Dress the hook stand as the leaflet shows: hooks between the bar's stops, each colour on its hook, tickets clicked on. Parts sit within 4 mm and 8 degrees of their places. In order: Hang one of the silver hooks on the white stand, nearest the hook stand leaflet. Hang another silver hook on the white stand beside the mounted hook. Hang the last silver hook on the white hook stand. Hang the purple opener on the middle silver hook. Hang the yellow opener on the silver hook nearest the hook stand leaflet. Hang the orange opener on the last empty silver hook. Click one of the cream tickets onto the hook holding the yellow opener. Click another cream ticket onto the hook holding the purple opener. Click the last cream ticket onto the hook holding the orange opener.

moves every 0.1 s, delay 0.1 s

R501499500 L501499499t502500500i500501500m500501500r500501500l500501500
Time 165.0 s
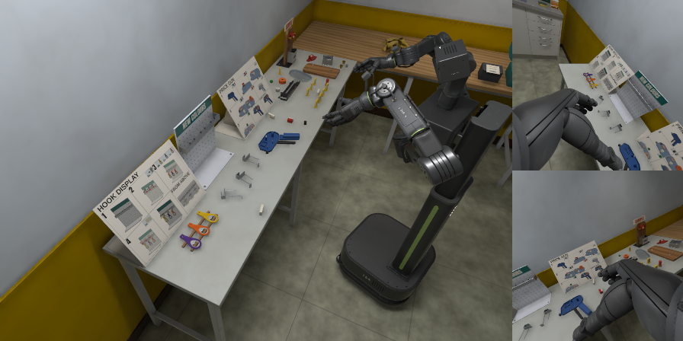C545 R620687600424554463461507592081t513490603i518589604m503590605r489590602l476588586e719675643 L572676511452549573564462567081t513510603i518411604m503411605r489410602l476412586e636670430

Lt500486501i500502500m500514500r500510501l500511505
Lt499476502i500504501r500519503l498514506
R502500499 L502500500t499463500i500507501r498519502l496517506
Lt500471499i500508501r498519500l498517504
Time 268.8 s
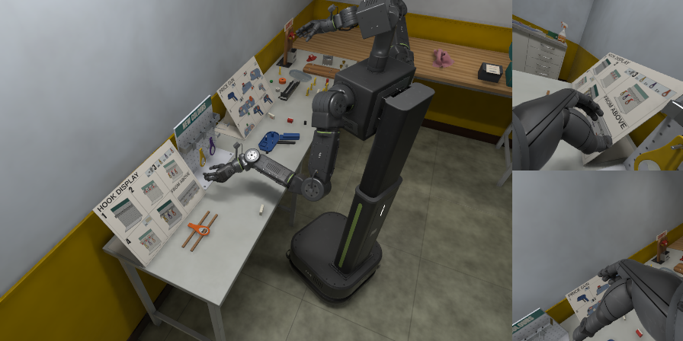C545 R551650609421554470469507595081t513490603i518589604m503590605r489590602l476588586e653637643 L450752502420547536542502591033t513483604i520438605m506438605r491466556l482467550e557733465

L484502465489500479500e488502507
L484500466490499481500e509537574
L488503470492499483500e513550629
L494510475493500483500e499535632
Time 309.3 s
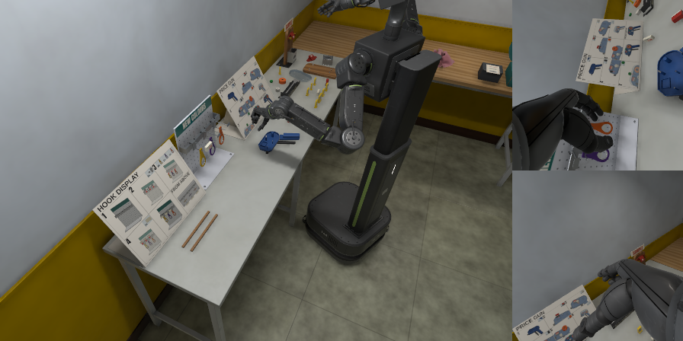C545 R583650676421554471470507595081t513490603i518589604m503590605r489590602l476588586e685637710 L506728559457590497535514407034t513484605i520437605m505438605r492466555l482467550e596713510

L538515558502525500500
L535516560502525500500
L532518561502524500500
L529520561502524499500
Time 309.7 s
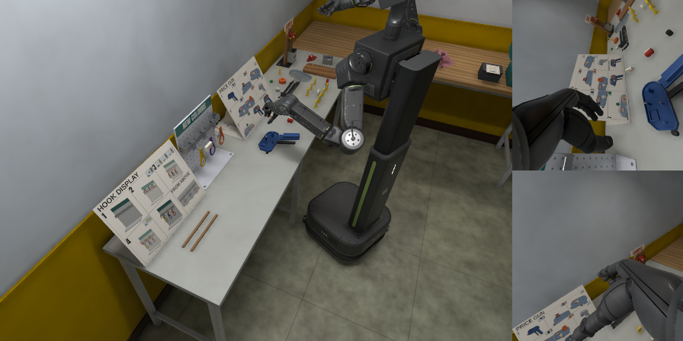C545 R583650676421554471470507595081t513490603i518589604m503590605r489590602l476588586e685637709 L518733579458590511508515402034t513484605i520437605m505438605r492466555l482467550e594715511

L526521562502524499500
L522523562502525500500e459504512
L519526562501525500500e453503516
L515528562501524500500e450505522
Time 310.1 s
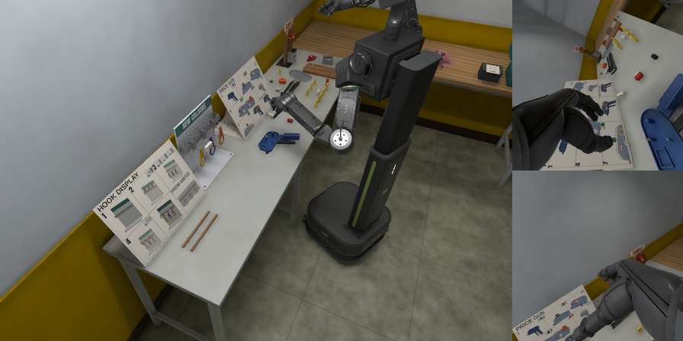C545 R583650676421554471470507595081t513490603i518589604m503590605r489590602l476588586e685637709 L525741600463590523481517403034t513484605i520437605m505438605r492466555l482467550e581717515

L512531561501524500500e451510531
L507533560502524500500
L504536559502524500500
L499538557502523501500
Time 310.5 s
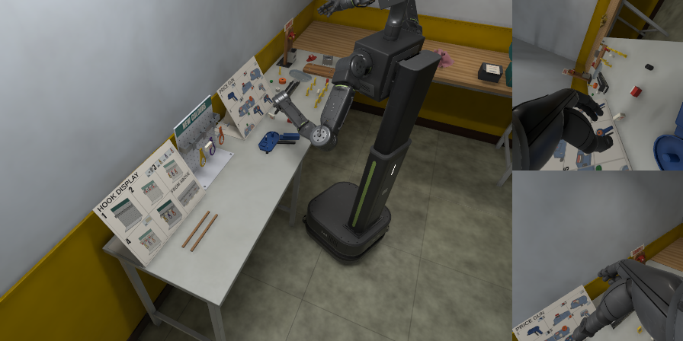C545 R583650676421554471470507595081t513490603i518589604m503590605r489590602l476588586e685637709 L529752622471590533455518412034t513484605i520437605m505438605r492466555l482467550e565721527

L495541554502523501500
L492540550501521501500
L491537544501520500500
L492529534501515501500
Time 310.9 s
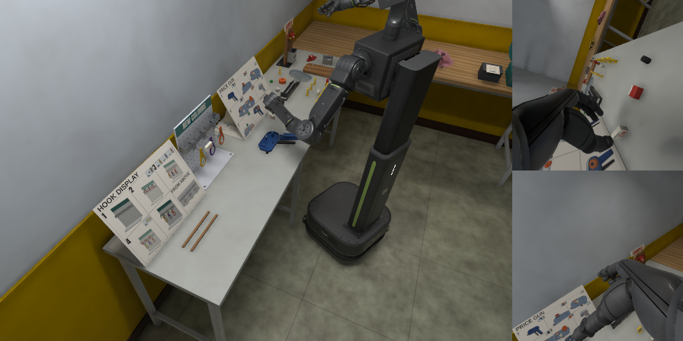C545 R583650676421554471470507595081t513490603i518589604m503590605r489590602l476588586e685637709 L527765640480589541434519427034t513484605i520437605m505438605r492466555l482467550e556727546

L494521524501511501500
L497512513
hold
L501501501500501500500
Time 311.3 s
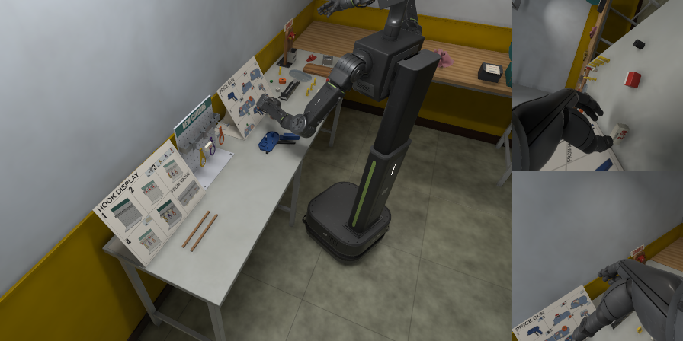C545 R583650677421554471470507595081t513490603i518589604m503590605r489590602l476588586e685637709 L525772648485589544426519436034t513484605i520437605m505438605r492466555l482467550e554729556

hold
L501499500
hold
L500501501
L499505502
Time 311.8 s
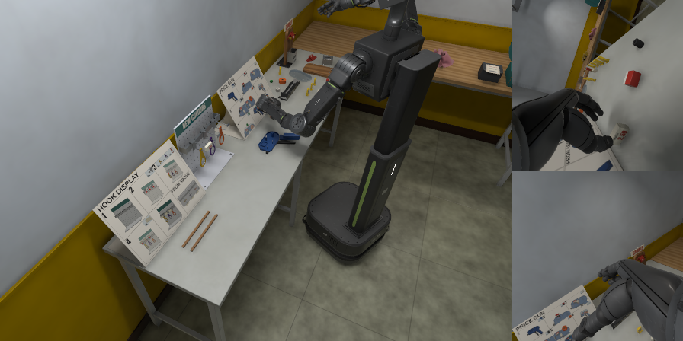C545 R583650677421554471470507595081t513490603i518589604m503590605r489590602l476588586e685637709 L525773648486589544425520436034t513484605i520437605m505438605r492466555l482467550e554729556

L498511505
L497517508
L497520510
L497519509
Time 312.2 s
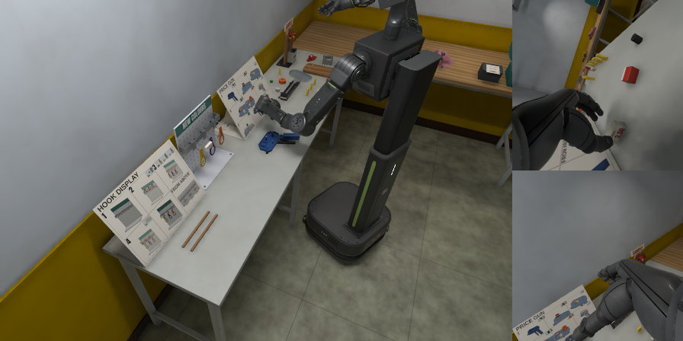C545 R583650676421554471470507595081t513490603i518589604m503590605r489590602l476588586e685637709 L524777650486589544425520437034t513484605i520437605m505438605r492466555l482467550e554730560

L498515508
L499510505
L500506503
hold
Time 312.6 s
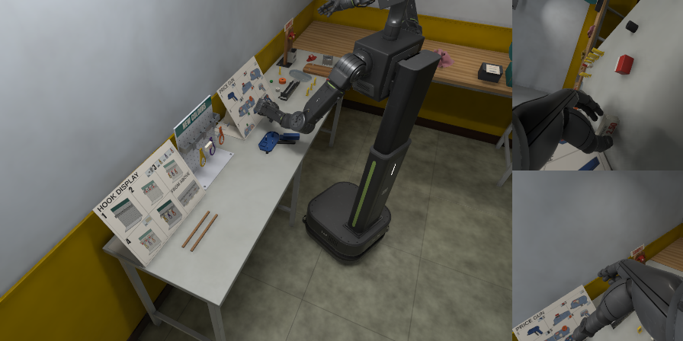C545 R583650677421554471470507595081t513490603i518589604m503590605r489590602l476588586e685637709 L523782653486589544425520437034t513484605i520437605m505438605r492466555l482467550e554731564

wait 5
L500499499
hold
hold
L500499499
hold
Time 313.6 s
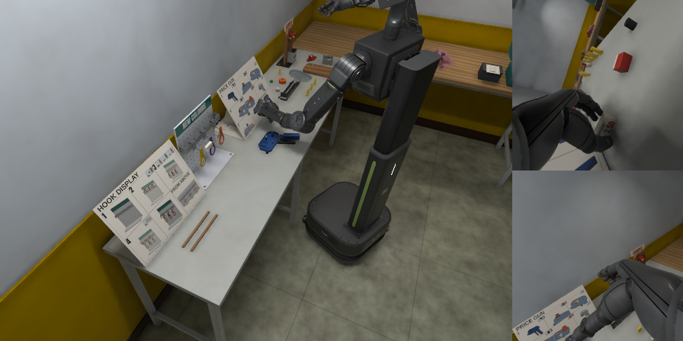C545 R583650676421554471470507595081t513490603i518589604m503590605r489590602l476588586e685637709 L522783653486589544425520436034t513484605i520437605m505438605r492466555l482467550e554731565

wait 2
Lt500493500i500505501m500506500
Lt500487500i500510501m500511500
Lt499488500i500512500m500512500
Lt500494498i499504499m500503499
Lt502480493i498511497m499510496r500500498l500500498
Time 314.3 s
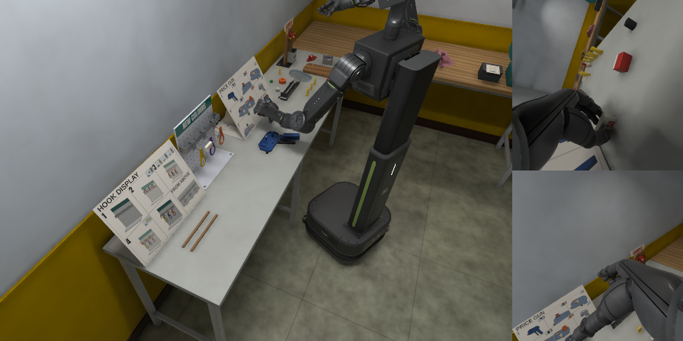C545 R583650676421554471470507595081t513490603i518589604m503590605r489590602l476588586e685637709 L522783653486589544425520436012t513473605i520448606m505448606r492466555l482467550e554731565

Lt500496499i500503499m500502499r500500501l501500500
Lt501487496i499509498m500508498r500500499l501500499
Lt503474487i498515494m499513494r500500498l500500498
L501498500t504470483i497516493m499515492l500500498
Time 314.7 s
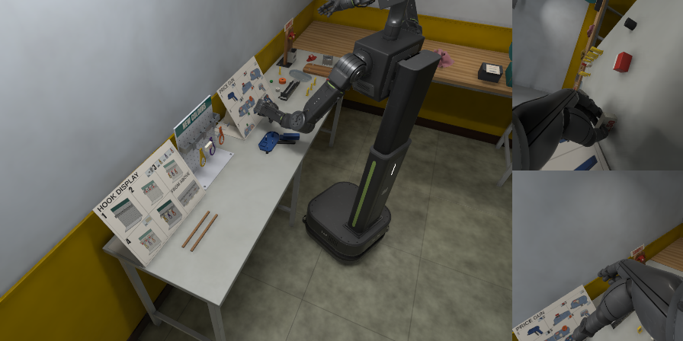C545 R583650676421554471470507595081t513490603i518589604m503590605r489590602l476588586e685637709 L522783653486589544425520436007t513470604i520450605m505450605r492466555l482467549e554731565

L501497500t503475487i498513495m500512494r500500498l500500498
L501493499t502478490i498512495m500511495r500500498l501499498
L501487499t502481492i498510496m499510496r500500498
L501481499t502484494i498508497m498508496r500500498l500500498
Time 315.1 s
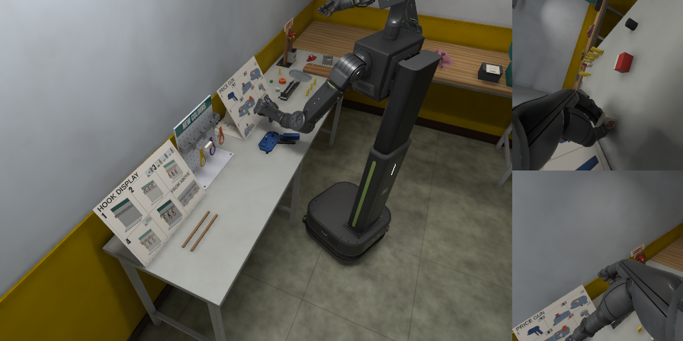C545 R583650677421554471470507595081t513490603i518589604m503590605r489590602l476588586e685637709 L522781653486589544425519436006t513469604i520451605m506450605r492466552l482466546e554730564

L501476499t501488496i499507498m499507497r500500498l500500498
L501476500t501490497i499505499m499505498r500500498
L501479500t501491497r500499498l500499498
L501485500t501491497i499504498m500504498
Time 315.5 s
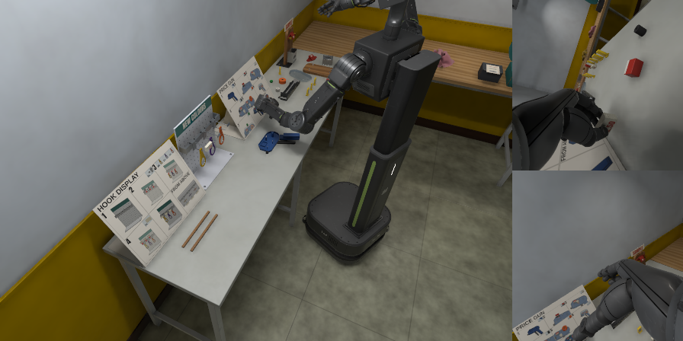C545 R583650676421554471470507595081t513490603i518589604m503590605r489590602l476588586e685637709 L522774653486589544425519436007t513470604i520450605m505451605r492466549l482466544e552729561

Lt501493498m500503499r500499499
Li500503499r500499499
Lt501490497i500504499m500504498
Lt501488496i499505499m500505498r500499499
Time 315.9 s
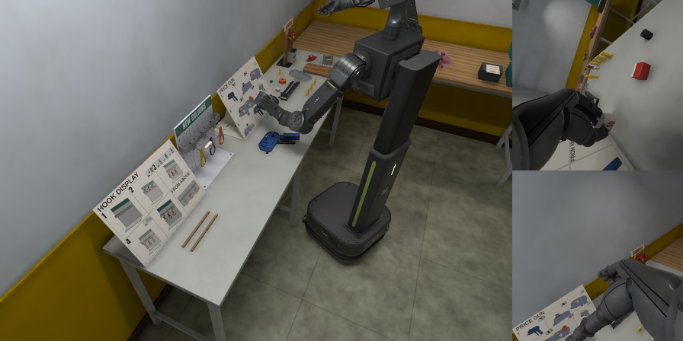C545 R583650676421554471470507595081t513490603i518589604m503590605r489590602l476588586e685637709 L522771653486589544425519436008t513470604i520450605m505450605r492465548l482465543e552728561

Li499506498
L500498498t501490497
L498496494500498501500t501491497i499505498
L495492487500495501500t501492497
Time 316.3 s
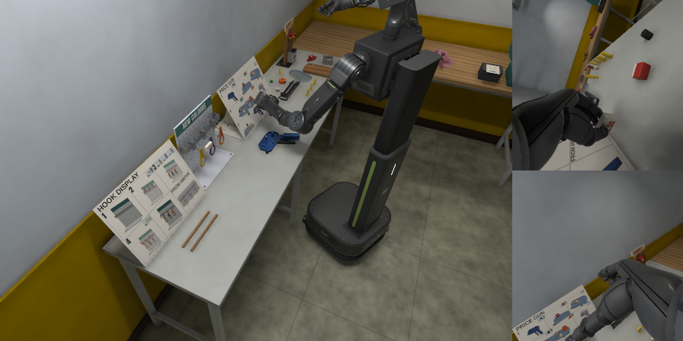C545 R583650676421554471470507595081t513490603i518589604m503590605r489590602l476588586e685637709 L522771652486589544425519436007t513470604i520450605m506450605r492464547l482465543e552728560

L490486475499491502500i499504499m499504498
L487479464499487502500t501491497
L484471455499483503500t501489497i499505499m500505498
L483464451499481503500t501487496i499506498e507482448
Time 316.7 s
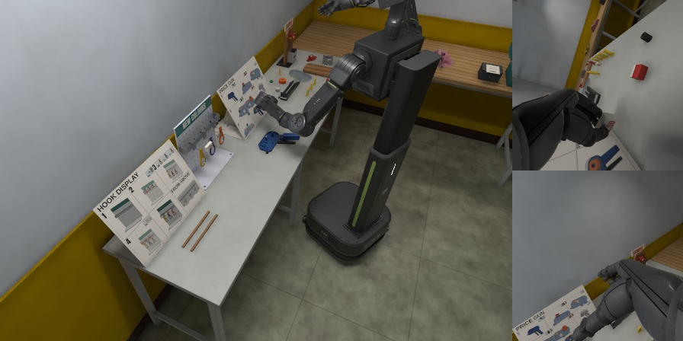C545 R583650677421554471470507595081t513490603i518589604m503590605r489590602l476588586e685637709 L518766644479589541433517428007t513470604i520450605m505451605r492464547l482465543e553725548

L484459449499480503500t501488496
L484457449499479502500t501490497m499505498
L484458450499478502500t500492497i500504498
L482460450499478501500t500493498i500504499m499504499
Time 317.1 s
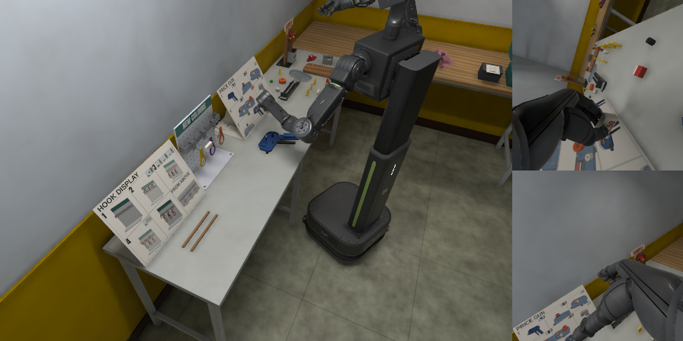C545 R583650676421554471470507595081t513490603i518589604m503590605r489590602l476588586e685637709 L512753626467588534451515414007t513470604i520450605m505450605r492464547l482465543e557718531

L479464451499477501500t500493498
L476467450499476501500t501491497m500504498e520491474
L474471450498476501500t501492498e520495480
L473473449498475500500t500494498i499503499m500503498r500500501l500500501
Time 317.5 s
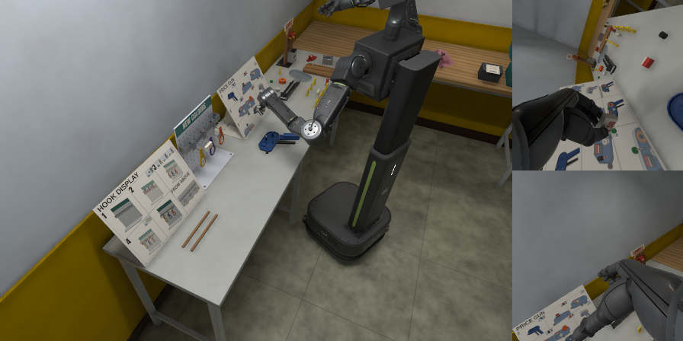C545 R583650676421554471470507595081t513490603i518589604m503590605r489590602l476588586e685637709 L505741609459588523475513404007t513470604i520450606m505451605r492464547l482465543e563713521

L471475449498475501500t500495498m500502499
L471475449499475501500i499502499r500500502l500500502
L471474450499475502500t501493498
L471473451499475502500t501490497i500504499m500504499l501500500
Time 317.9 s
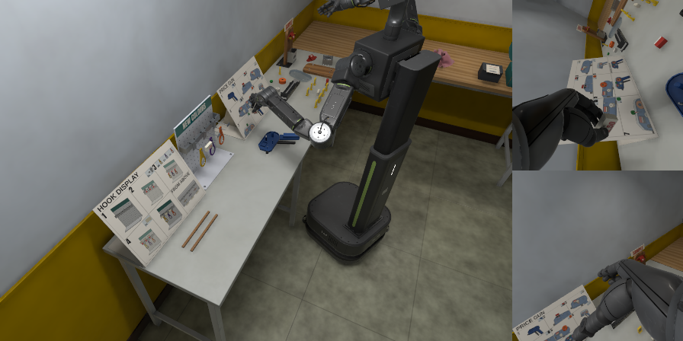C545 R583650676421554471470507595081t513490603i518589604m503590605r489590602l476588586e685637709 L495733592454588509503512401008t513471604i520450605m505450605r492464549l482465544e568713517

L471472452500475502500t501486496i499507498m500506498r499500499
L471472454500475502500t501486495m500507497l500500499
L470472457501475503500t501488496r500500498l500500499
L469473460501475503500t501490497i499505498m499505498
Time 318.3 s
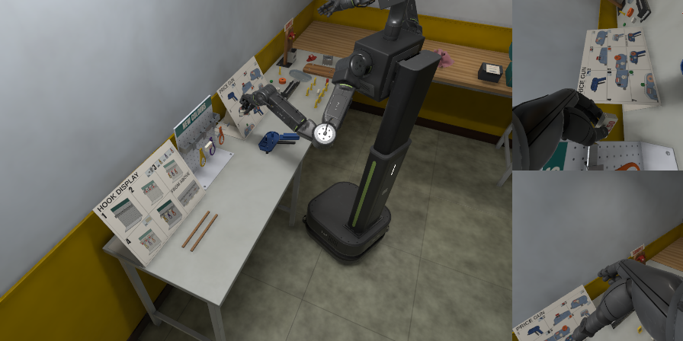C545 R583650676421554471470507595081t513490603i518589604m503590605r489590602l476588586e685637709 L485723576451587496530513405007t513469604i520450606m506450605r491464548l482465544e569712516

L469476462502475502500t501492497i500504498m499504498
L468481464502475501500t500494498i500503499
L469488465502475499500r500500501
L469494465502475498500t501491497i499504499
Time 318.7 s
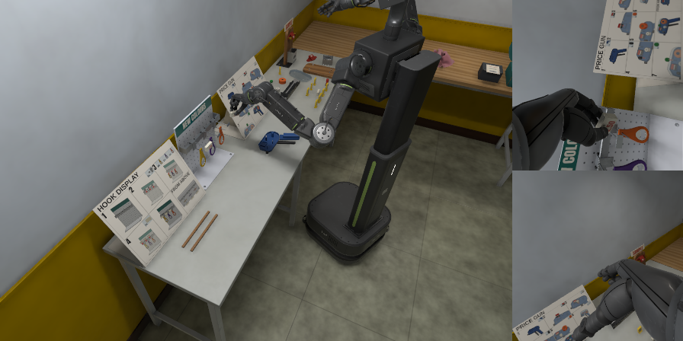C545 R583650676421554471470507595081t513490603i518589604m503590605r489590602l476588586e685637709 L475716563453587485555515418008t513470604i520450605m505451605r492464547l482465543e565710517

L471502464502475497500t501490497i499505499
L473508463502476496500r500499499
L477513465501477495500
L481514468501480495500t501492497
